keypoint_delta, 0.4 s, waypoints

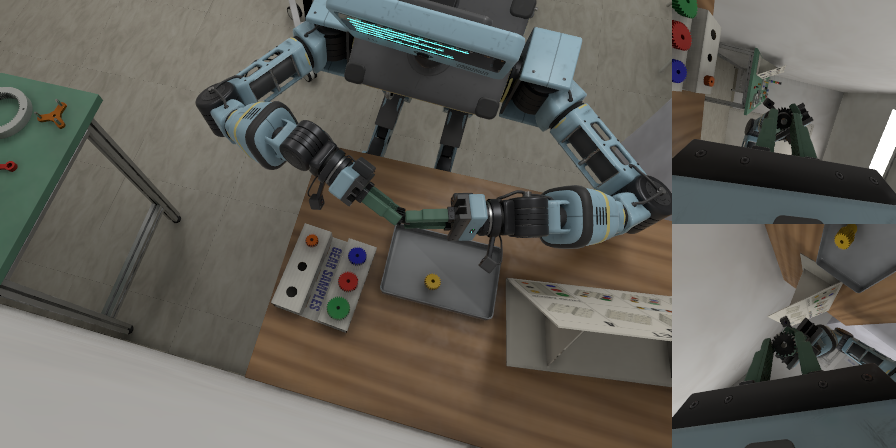R 82 761 321, 79 22 -57, 23 76 61, 31. L 111 761 310, -100 1 0, -1 -100 0, 19. Base. Camera 1792, -3 93 37, 100 3 0

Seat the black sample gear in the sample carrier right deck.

R500500500507524520493477482 L500499500500483500500517500 B500500500
